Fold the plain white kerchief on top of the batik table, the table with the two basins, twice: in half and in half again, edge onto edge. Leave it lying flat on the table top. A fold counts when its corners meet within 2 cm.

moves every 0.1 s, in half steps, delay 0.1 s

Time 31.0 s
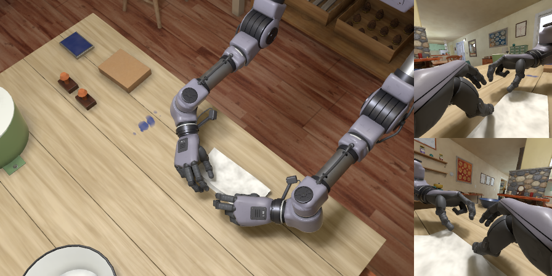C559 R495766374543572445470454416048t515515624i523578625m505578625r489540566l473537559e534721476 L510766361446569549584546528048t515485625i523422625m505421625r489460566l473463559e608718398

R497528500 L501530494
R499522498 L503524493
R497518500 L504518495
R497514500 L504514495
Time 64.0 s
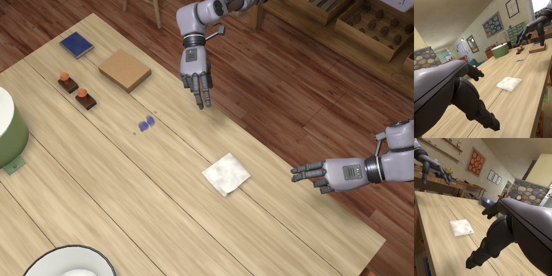C559 R496741432520587456487458410096t515488623i526606624m505606626r489540566l473537560e539731534 L565741365455587518589542516096t515512623i526394624m505394625r489460566l473463560e665731412

hold
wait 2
R500500500501500502500
hold
hold
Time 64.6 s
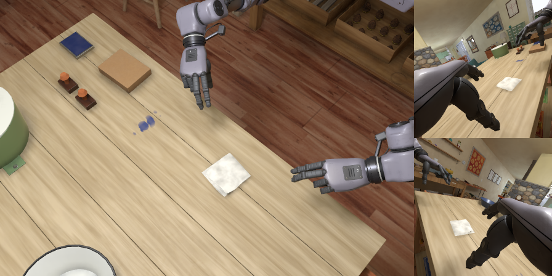C559 R496741432520588456488458410096t515487623i526606624m505606626r489540566l473537560e539731533 L565741365455588518589542516096t515512623i526394624m505394625r489460566l473463560e665731412

hold
hold
hold
hold
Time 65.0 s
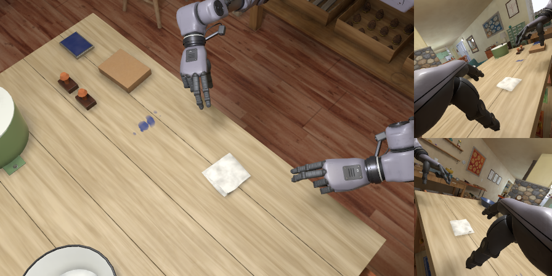C559 R496741432520588456488458410096t515487623i526606624m505606626r489540566l473537560e539731533 L565741365455588518589542516096t515512623i526394624m505394625r489460566l473463560e665731412

hold
hold
hold
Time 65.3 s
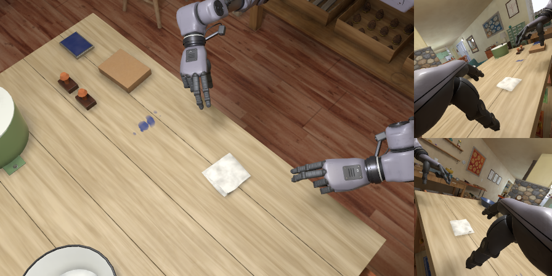C559 R496741432520588456488458410096t515487623i526606624m505606626r489540566l473537560e539731533 L565741365455588518589542516096t515512623i526394624m505394625r489460566l473463560e665731412

hold
hold
hold
hold
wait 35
done
